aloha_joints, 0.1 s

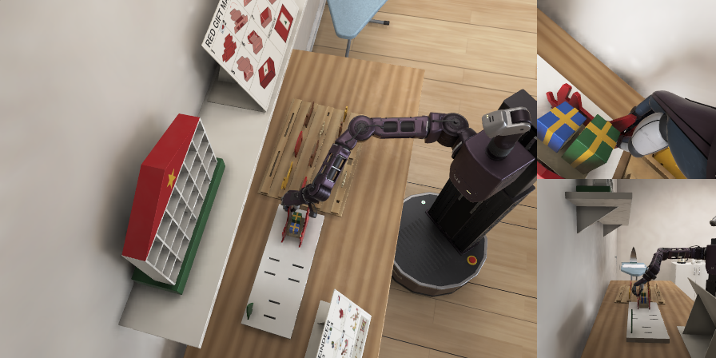R joints 92 40 -114 70 55 -58 94, 653 -311 83, 11 2 -99, 72 -69 7, 2, tips 13 32 104, 17 47 106, 4 46 105, -10 58 103, -23 59 92. Torso joints 655. Base. Camera 953 283 1794, -16 -40 -90, -85 52 -8
[1.603, 0.701, -1.996, 1.214, 0.957, -1.011, 1.637, 0.02, 0.013, 0.032, 0.104, 0.017, 0.047, 0.106, 0.004, 0.046, 0.105, -0.010, 0.058, 0.103, -0.023, 0.059, 0.092, 0.655, 0.000, 0.000, 0.000]

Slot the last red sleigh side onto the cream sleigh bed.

[1.603, 0.701, -1.996, 1.215, 0.957, -1.011, 1.638, 0.29, 0.010, 0.016, 0.103, 0.016, 0.055, 0.105, 0.005, 0.054, 0.104, -0.010, 0.059, 0.103, -0.023, 0.060, 0.092, 0.655, 0.000, 0.000, 0.000]
